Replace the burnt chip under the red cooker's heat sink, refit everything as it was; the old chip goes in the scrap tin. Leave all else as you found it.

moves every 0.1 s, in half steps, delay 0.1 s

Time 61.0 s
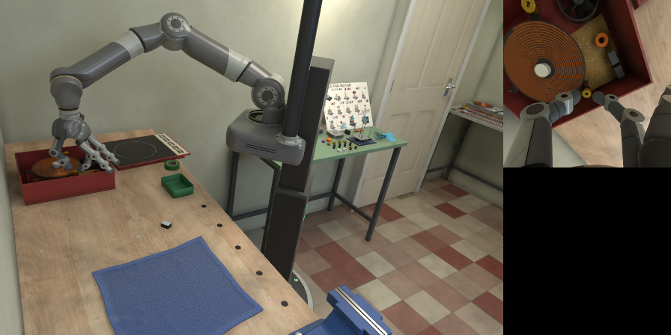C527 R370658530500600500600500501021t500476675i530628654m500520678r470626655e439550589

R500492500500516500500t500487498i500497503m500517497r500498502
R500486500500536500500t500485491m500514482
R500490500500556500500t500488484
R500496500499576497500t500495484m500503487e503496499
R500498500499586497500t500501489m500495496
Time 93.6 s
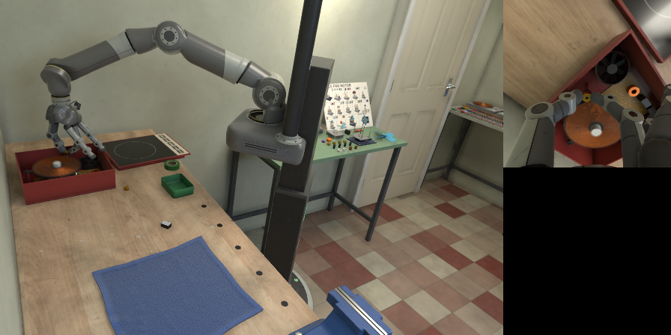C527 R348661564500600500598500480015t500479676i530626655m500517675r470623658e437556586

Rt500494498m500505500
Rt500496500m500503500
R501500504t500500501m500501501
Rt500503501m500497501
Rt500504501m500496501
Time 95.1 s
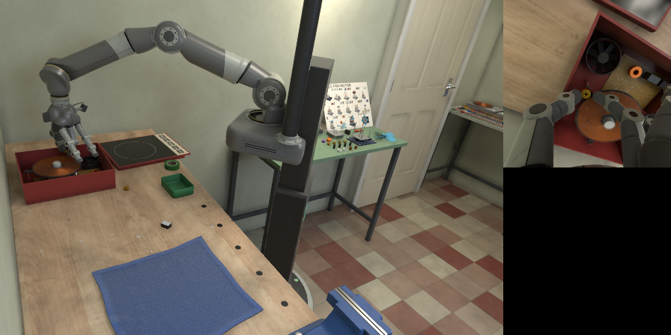C527 R348661563500600500585500447019t500478676i530626655m500520678r470623658e437555584

R502500501500604500500t500501498
R503500499500604500500t500499499
R501500498500604500500t500498501
R500498500500602500500t500496502
R500500500500602500500t500497503
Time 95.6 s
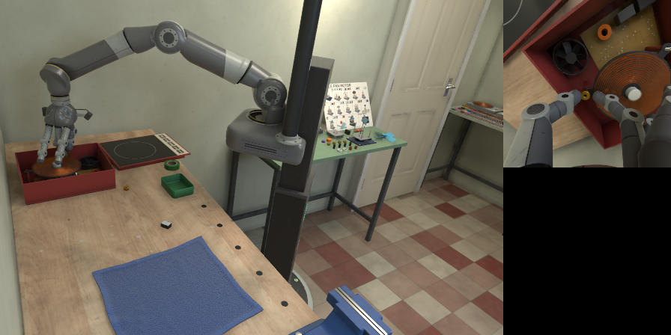C527 R348660563500600500491500400020t500477675i530626655m500521678r470623658e438553578

R500500500500604500500
R500498500500604500500t500501500
R500498500500602500500t500502499
R500498500500602500500
R499500502500604500500r500503497
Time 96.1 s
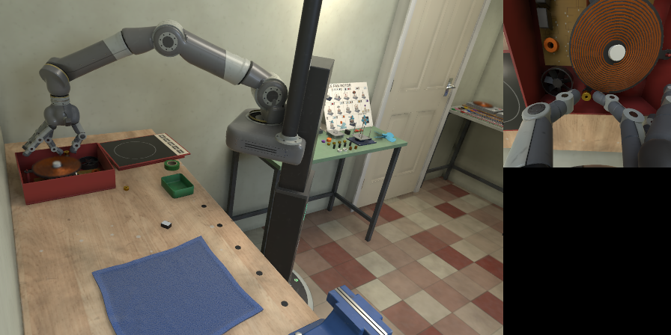C527 R348660562500600500411500454021t500476676i530626655m500521678r470623658e439553572

R500500500500604500500t500501500
R502500501500602500500
R502500501500602500500
R500500500500602500500
R500500500500604500500
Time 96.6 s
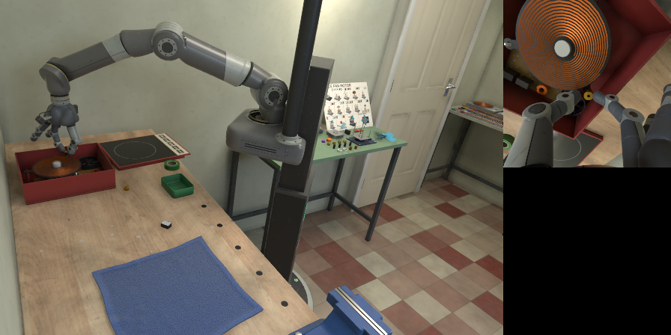C527 R348660563500600500409500541020t500477676i530626655m500521678r470623658e440554566

R501500498500604500500
R500498500500602500500e505510470
R500498500500602500500m500499500
R500500500500604500500
R500500500500604500500
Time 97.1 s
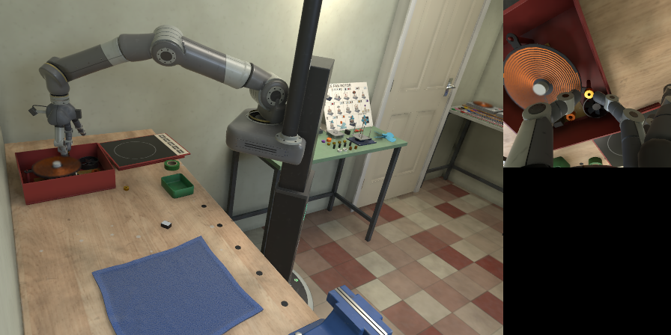C527 R348660562500600500496500600020t500477676i530626655m500521678r470623658e441557558

R500500500500602500500
R500500500502602501500
R502500501502604501500
R500500500500604500500
R499500502500602500500
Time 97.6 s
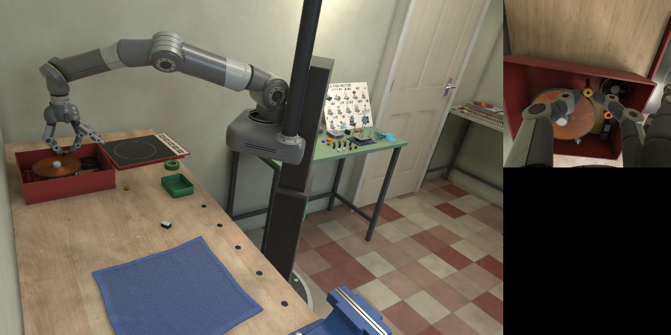C527 R348660562500600500582500557020t500477676i530626655m500520678r470623658e442560552

R500500500500602500500
R500500500500600500500
R500506500500584500500
R500510500500562500500
R502508501500532500500
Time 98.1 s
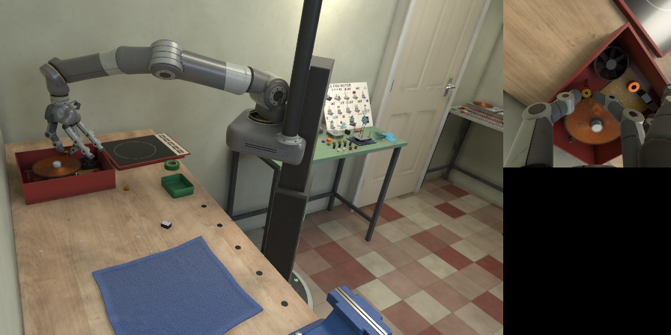C527 R348660562500600500597500477020t500477676i530626655m500520678r470623658e442566547

hold
R500500500500500500500
Rt500501499
hold
Rm500501500
R501500504t500501499
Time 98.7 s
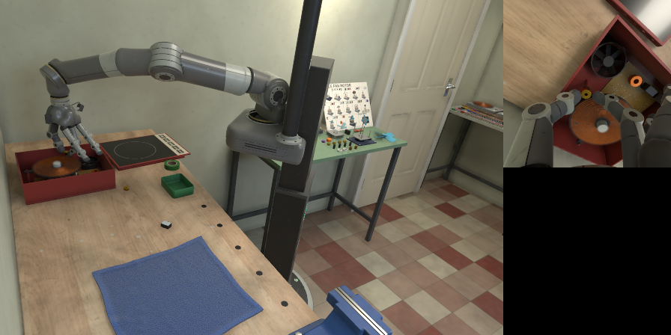C527 R348661562500600500593500463020t500477676i530626655m500520678r470623658e442567546

R500500506m500502500
Rt500502500m500501500
Rt500501501m500499500
Rt500500501m500499500
Rt500499501
Rm500496501
Rt500511498m500491497
Rt500512496
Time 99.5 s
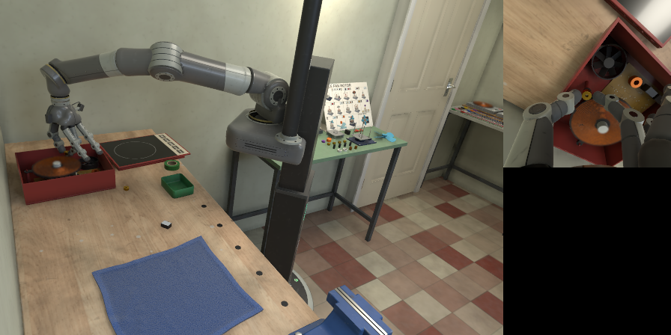C527 R348661563500600500593500464019t500478676i530626655m500520678r470623658e442567546

Rt500513496m500491497
Rt500514495m500491497
Rt500514494
Rt500514494
hold
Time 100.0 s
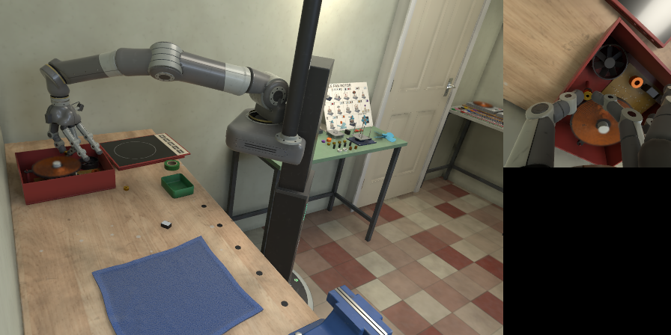C527 R348661563500600500593500464013t500482676i530626655m500518678r470623658e442567546

Rm500490496
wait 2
R504502499500476500500
R504504499500448500500
R504502499500422500500e497492508
R504502499500404500500
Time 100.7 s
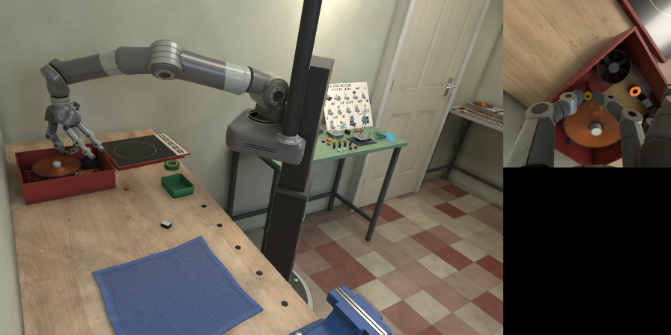C527 R347662563500600500598500482012t500482675i530626655m500518678r470623658e442566547

R504502501501398498500
R504502501501396498500
R504504501500394500500
R504502501500396500500
R507504498501396498500t500507497
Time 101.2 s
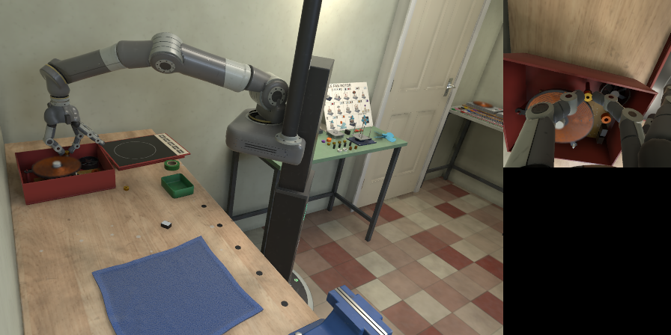C527 R347661563499600500564500577012t500484674i530626655m500519678r470623658e441561552

R504504501501394498500
R503504503501394498500
R503504503500396500500
R503504503500396500500
R503504503501394498500
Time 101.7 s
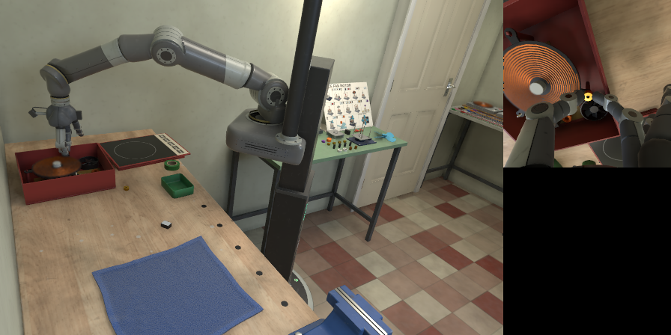C527 R348661563499600500470500595012t500483674i530626655m500519678r470623658e440557559

R501504504501394498500
R501504504500396500500
R501504504500396500500
R501504504500396500500
R499504502500394500500
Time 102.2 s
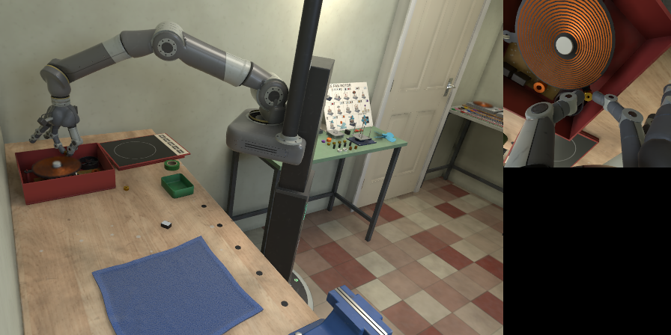C527 R348662563500600500403500526012t500483674i530626655m500519678r470623658e439555566

R499504502500394500500
R497504501500396500500
R497504501500396500500
R497504501500396500500
R498504499500396500500
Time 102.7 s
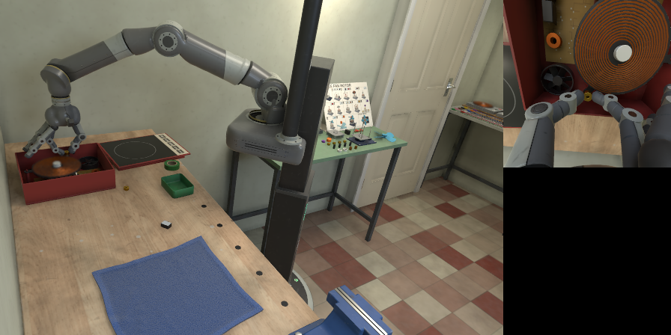C527 R348662563500600500427500432012t500483675i530626655m500518677r470623658e438554574

R498504499500396500500
R498504499500396500500e497504514
R499504497500396500500
R501504498500396500500
R501504498500394500500
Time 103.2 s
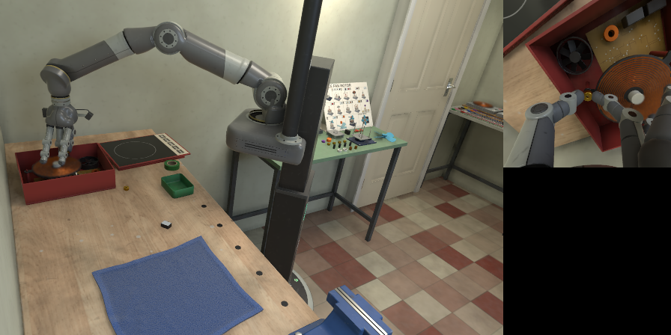C527 R348661564500600500518500402012t500483675i530626655m500518677r470623658e438554579

R501504498500394500500
R501504498500396500500
R501504496500400500500
R501504496501416498500
R503504497501436498500
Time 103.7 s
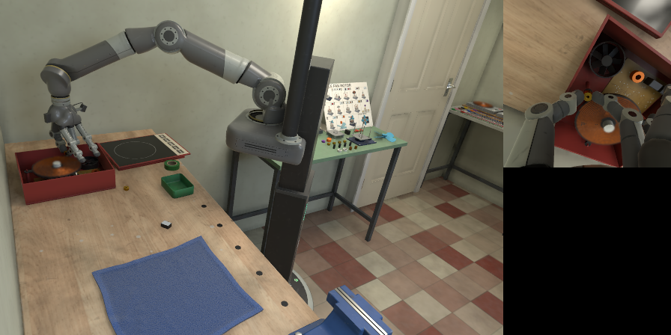C527 R348661564499600500591501459012t500483675i530626655m500518677r470624658e437555585

R503504499500466500500
R503504499
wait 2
Rt500490502m500503500
Rt500487503m500505500
Rt500486503
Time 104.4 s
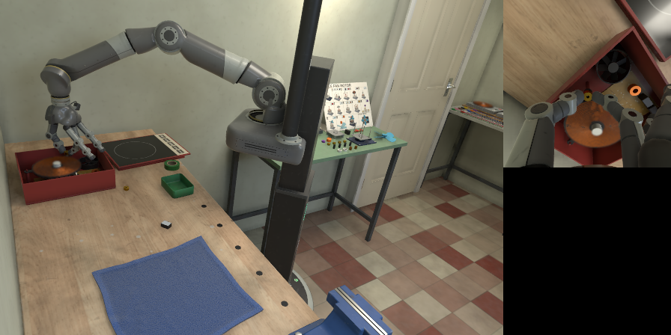C527 R348661564499600500598501480013t500482675i530626655m500518677r470624658e437555586

Rt500493502m500502500r500503497
Rt500502499m500499500
Rt500506499
Rt500506499m500498501
Rt500504499
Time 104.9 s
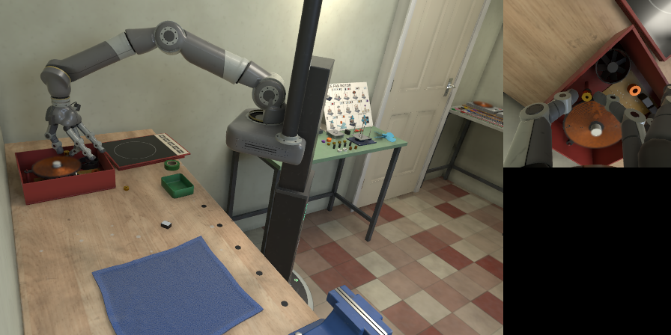C527 R348662563500600500598500480025t500473677i530626655m500521677r470624658e437556586

hold
hold
R500492500500516500500t500501500
R500484500500532500500
R500482500500534500500
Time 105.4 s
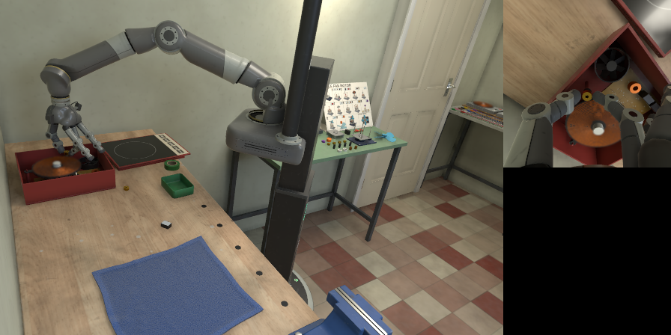C527 R348661563500600500596500471020t500477676i530626655m500520678r470624658e437555586

R500486500500528500500
R500494500500516500500
hold
hold
R500492500500520500500t500486498i500498502m500517497r500501499
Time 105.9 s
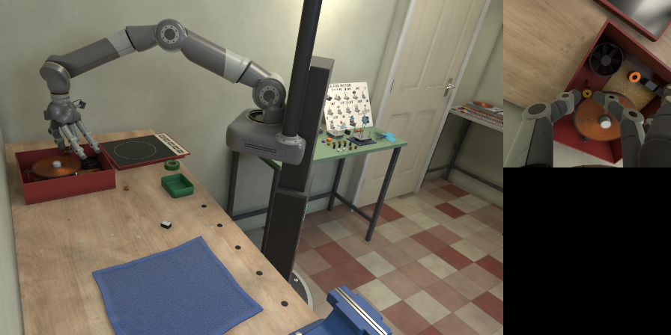C527 R348659563500600500589500455020t500477676i530626655m500520678r470624658e438554585

R500486500500544500500t500485491m500514482
R500488500500568500500t500488483
R501494503500588500500t500494484m500503487
R501496503500598500500t500501489m500495496
R500496500500602500500
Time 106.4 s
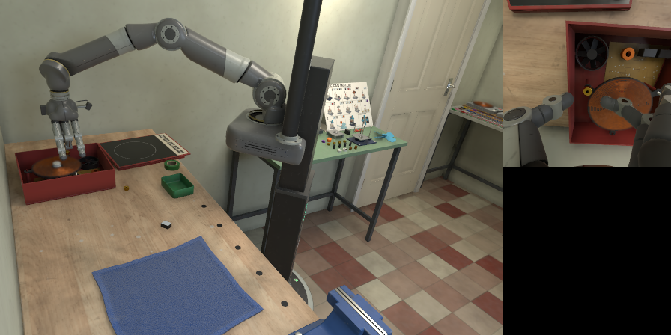C527 R348656564500600500557500418044t500465663i530625657m500532661r470623659e438552582

R500498500500604500500t500503498
R500498500500602500500t500504501m500495499
R501498503500602500500t500507502
R502498501500602500500t500506499i500498502m500494497r500501499
R502500501500602500500t500502500i500500499m500498500r500502498
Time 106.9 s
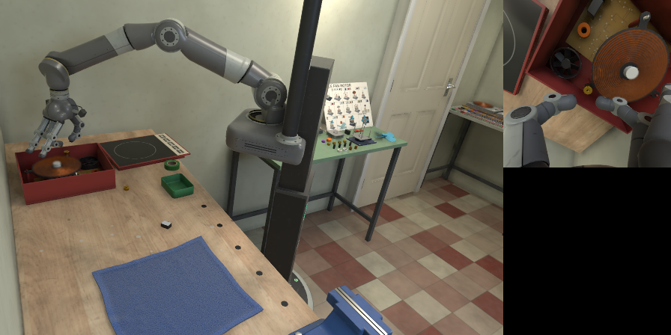C527 R348656564500600500453500412029t500472658i530624657m500524660r470623659e439551577

R500500500500602500500t500502499i500499501m500495499r500502498
R500500500500602500500t500507497i500495504m500487495r500499501
R500500500499602502500t500501500i500501499m500499500r500503497
R502500501499602502500t500500501m500505502r500504496
R502500501500602500500r500504496
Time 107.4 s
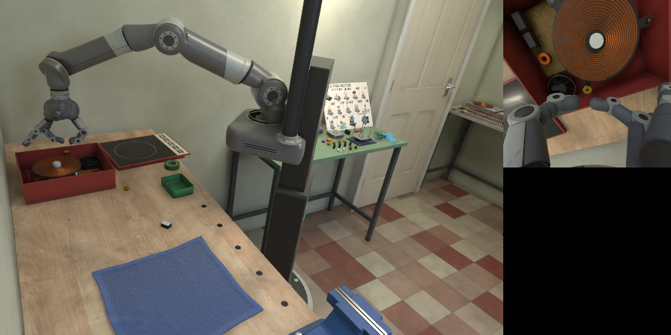C527 R348656564500600500400500491016t500477656i530622659m500516657r470621660e440551571

R500500500502602501500r500505496
R498500499502602501500r500503497
R501500498501602503500r500503497
R500500500503602503500
R500498500503598503500
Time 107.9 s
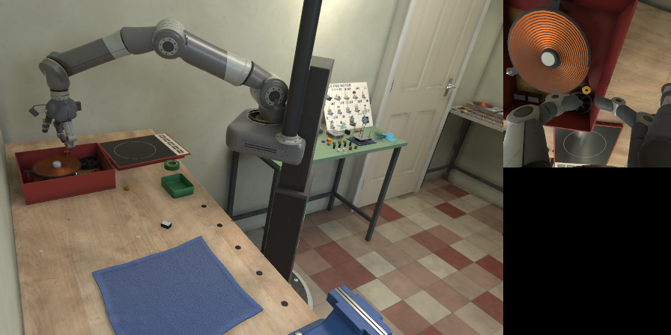C527 R348656564499600502438498579025t500475658i530624657m500523660r470624657e441552564

R501500498502592501500
R500500500502572501500
R499500502502548501500
R500500500500524500500
hold
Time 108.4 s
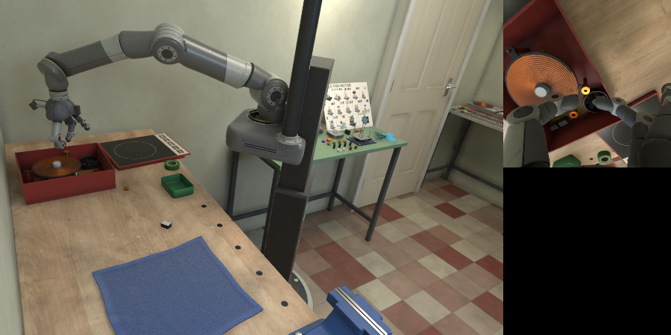C527 R348656564500600504501496600025t500475658i530624657m500523660r470625657e441555558

hold
hold
R499518502501498503500
R499536502501496503500
R500540500
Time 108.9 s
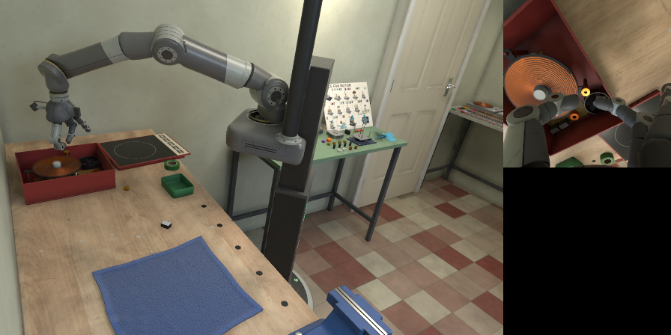C527 R348658564500600504502496600025t500475658i530624657m500523660r470625657e441556558

R500528500
R500514500
hold
R500500500
hold
Rt500505500m500496500
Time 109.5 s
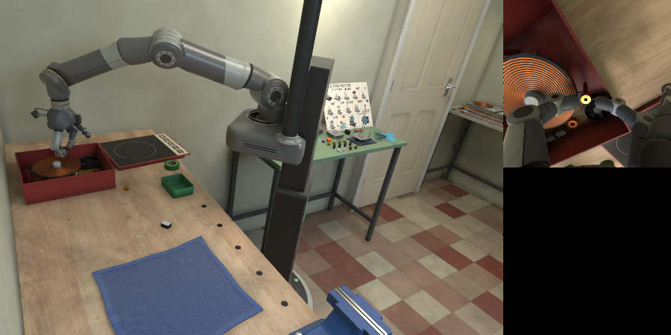C527 R348664564499600504501496600025t500475658i530624657m500523660r470625657e440559557

Rm500495500
Rt500505500
Rt500504500m500495500
Rm500495500
Rt500503500m500495500
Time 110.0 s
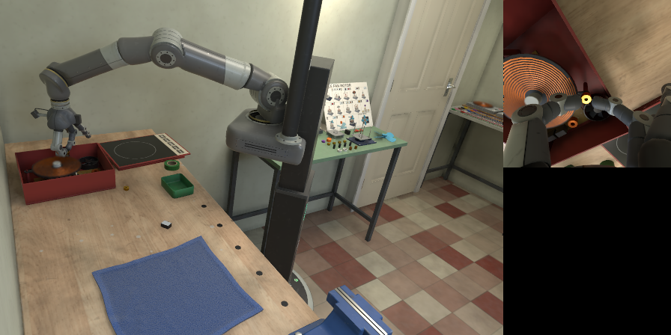C527 R348664564499600504501496600014t500480658i530624657m500517660r470625657e440559557

Rt500499500m500495500
Rt500500499m500498499
Rt500502498i500496503m500495497r500496503
Rt500506497i500493506m500493495r500493506
Rt500506497i500492506m500492495r500493506
Rt500507497i500492506m500491495r500492506
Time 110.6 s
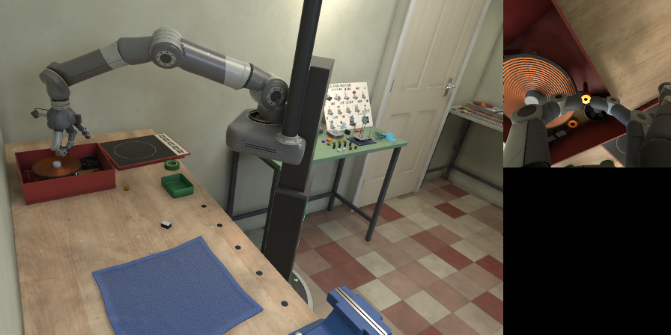C527 R348664564499600504501496600011t500480658i530621659m500514660r470621659e440559557

Ri500492506r500492506
Ri500492505r500492506
Ri500492505r500492505
R500500500500498500500i500492505r500492505
R500500500500480500500i500493504r500492505
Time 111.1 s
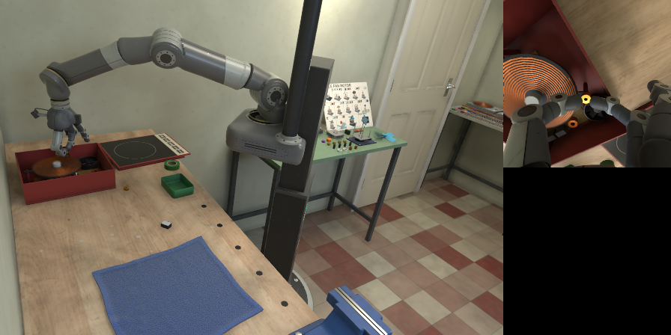C527 R348664564499600504501496600011t500480658i530609668m500514660r470610668e440559557

R500500500500456500500i500493504r500492505
R500500500500434500500i500493504r500492504
R500500500500416500500e497490514
R500500500500408500500i500494503
R500500500500408500500r500497501
